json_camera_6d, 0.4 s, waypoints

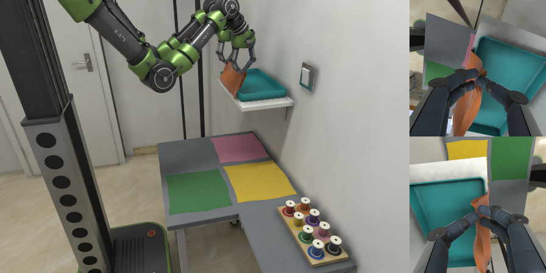R 151 -266 1092, 3 87 50, -98 13 -17, 0, tips 0 -6 142, 12 8 144, -12 9 145. L 104 -353 1270, 2 87 49, 91 -23 35, 0, tips 0 6 142, 12 -7 145, -12 -9 145. Base. Camera 777, -3 -87 -50
{"right": {"position": [0.151, -0.266, 1.092], "rotation": [0.207, 0.480, -0.853, -0.978, 0.125, -0.166], "gripper": 0.000, "thumb": [0.000, -0.006, 0.142], "index": [0.012, 0.008, 0.144], "middle": [-0.012, 0.009, 0.145]}, "left": {"position": [0.104, -0.353, 1.270], "rotation": [-0.420, -0.439, 0.794, 0.907, -0.226, 0.355], "gripper": 0.000, "thumb": [0.000, 0.006, 0.142], "index": [0.012, -0.007, 0.145], "middle": [-0.012, -0.009, 0.145]}, "base": [0.000, 0.000, 0.000]}

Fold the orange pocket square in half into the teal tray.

{"right": {"position": [0.183, -0.252, 1.107], "rotation": [0.206, 0.480, -0.853, -0.978, 0.129, -0.164], "gripper": 0.000, "thumb": [0.000, 0.007, 0.135], "index": [0.012, -0.002, 0.140], "middle": [-0.012, -0.003, 0.140]}, "left": {"position": [0.136, -0.341, 1.286], "rotation": [-0.412, -0.441, 0.798, 0.911, -0.229, 0.344], "gripper": 0.000, "thumb": [0.000, -0.008, 0.135], "index": [0.012, 0.004, 0.139], "middle": [-0.012, 0.004, 0.140]}, "base": [0.000, 0.000, 0.000]}
